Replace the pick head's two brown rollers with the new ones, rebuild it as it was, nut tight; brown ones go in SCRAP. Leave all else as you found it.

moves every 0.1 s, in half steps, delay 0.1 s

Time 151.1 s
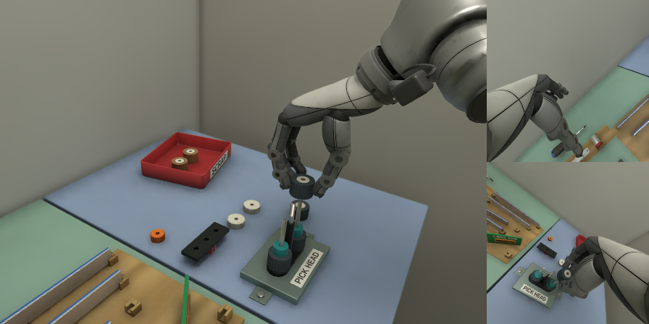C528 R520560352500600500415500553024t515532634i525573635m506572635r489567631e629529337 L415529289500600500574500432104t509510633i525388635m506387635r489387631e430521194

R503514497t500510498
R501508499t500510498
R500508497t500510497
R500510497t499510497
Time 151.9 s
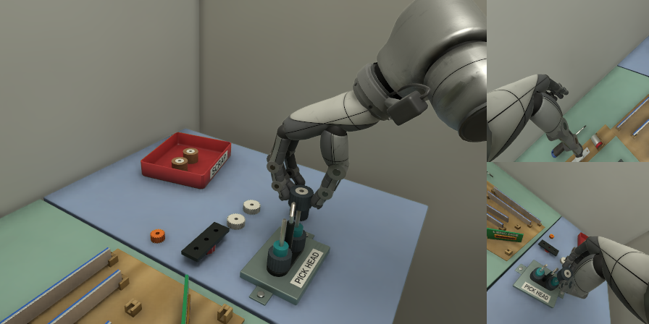C528 R520565352500600500415500553024t515531634i525572635m507572635r489567631e629530336 L415529289500600500574500432104t509510633i525388635m506387635r489387631e430521194

R501500499t499510497
R500508497t499510497
R500518497t499510497
R500528497t499510497
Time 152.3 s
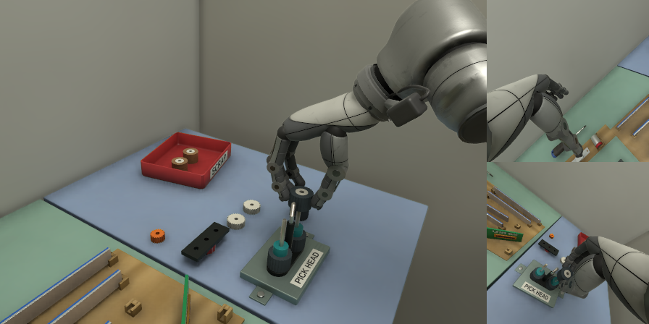C528 R520566352500600500415500553024t515531634i525572635m507572635r489567631e629531335 L415529289500600500574500432104t509510633i525388635m506387635r489387631e430521194

R501534496t499510498
R503528497t499510498
R500516497t499510498
R500506497t499510497
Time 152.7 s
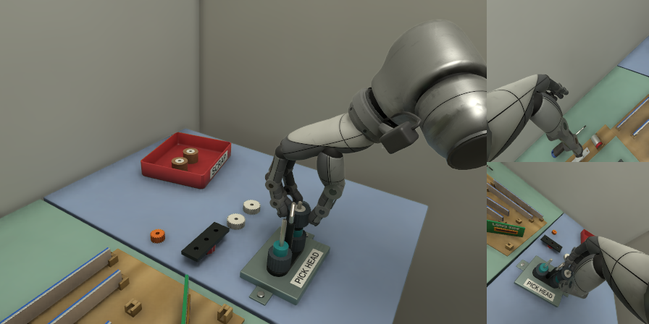C528 R521572352500600500415500553025t515531634i525572635m507572636r489567631e630534332 L415529289500600500574500432104t509510633i525388635m506387635r489387631e430521194

Rt499510497
Rt499510497
Rt499510497
Rt499508498i500495499m500497499
R500500497t500503500i500498500m500499500
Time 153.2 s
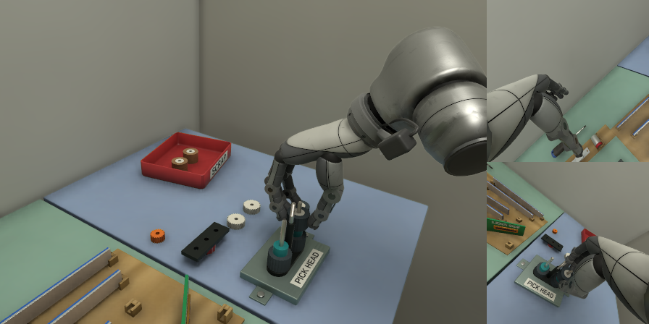C528 R520573352500600500415500553025t515531634i525572635m507572636r489567631e630534332 L415529289500600500574500432104t509510633i525388635m506387635r489387631e430521194

R500502497t500499500i500501500m500501500
Rr500501500
Rt500499500i500501500m500501500r500502500
Ri500501500m500501500
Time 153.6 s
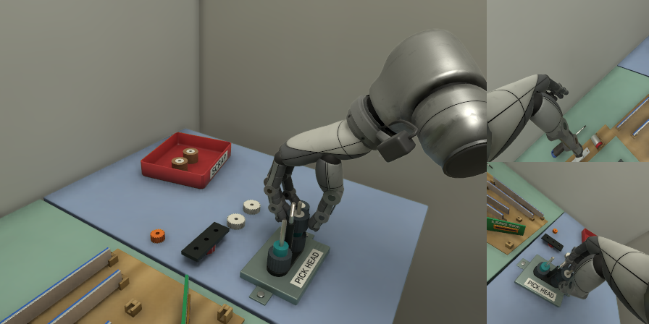C528 R520574352500600500415500553028t515530634i525574635m507573636r489568631e630534332 L415529289500600500574500432104t509510633i525388635m506387635r489387631e430521194

R503496497t500497500i500503500m500503500r500504500
R503484497t499493500i500507500m500507500r500508500
R501466499t498490500i500510500m500509500r500513500
R501444501i500507500r500511500
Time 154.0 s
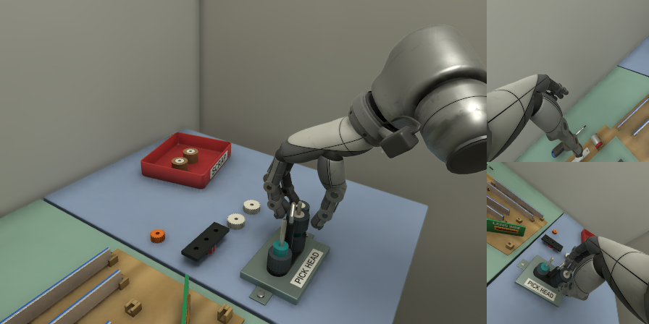C528 R521570352500600500415500553041t514523634i525580635m507580636r489576632e630533333 L415529289500600500574500432104t509510633i525388635m506387635r489387631e430521194

R502432507500498500500i500503500r500507500
R507442531500490500500i500499500
R513462559500484500500i500499500
R519492579500480500500m499500500
